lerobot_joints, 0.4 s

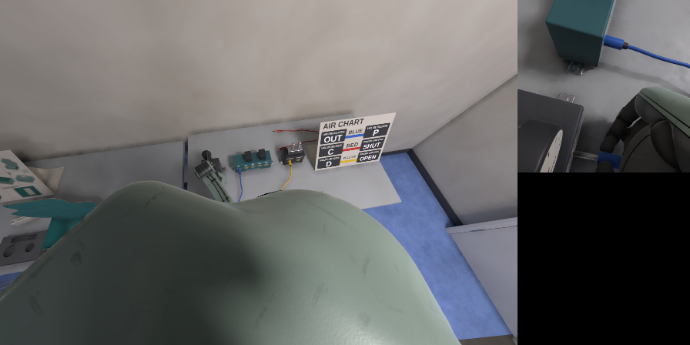R joints -71 8 84 -5 -85 138, 258 485 887, -14 62 -77, 40 -67 -62, 2, tips 20 40 129, 25 68 131, 8 54 76, -14 52 67. Torso joints 842. Base. Camera 81 37 1801, 36 25 -90, 57 -82 0
{"j1.pos": -71.0, "j2.pos": 8.5, "j3.pos": 84.0, "j4.pos": -5.3, "j5.pos": -85.0, "j6.pos": 137.5, "grip.pos": 2, "thumb_x.pos": 19.6, "thumb_y.pos": 40.1, "thumb_z.pos": 128.7, "index_x.pos": 24.7, "index_y.pos": 68.3, "index_z.pos": 131.4, "middle_x.pos": 8.1, "middle_y.pos": 54.5, "middle_z.pos": 75.7, "ring_x.pos": -13.5, "ring_y.pos": 51.6, "ring_z.pos": 67.0, "t1.pos": 841.7, "forward.pos": 0.0, "left.pos": 0.0, "turn_left.pos": 0.0}

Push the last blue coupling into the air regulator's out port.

{"j1.pos": -70.7, "j2.pos": 9.4, "j3.pos": 82.9, "j4.pos": -5.2, "j5.pos": -84.8, "j6.pos": 137.3, "grip.pos": 0, "thumb_x.pos": 21.6, "thumb_y.pos": 49.1, "thumb_z.pos": 124.7, "index_x.pos": 25.7, "index_y.pos": 59.3, "index_z.pos": 126.4, "middle_x.pos": 8.1, "middle_y.pos": 54.1, "middle_z.pos": 75.5, "ring_x.pos": -13.5, "ring_y.pos": 51.1, "ring_z.pos": 67.0, "t1.pos": 841.7, "forward.pos": -0.1, "left.pos": 0.0, "turn_left.pos": 0.0}
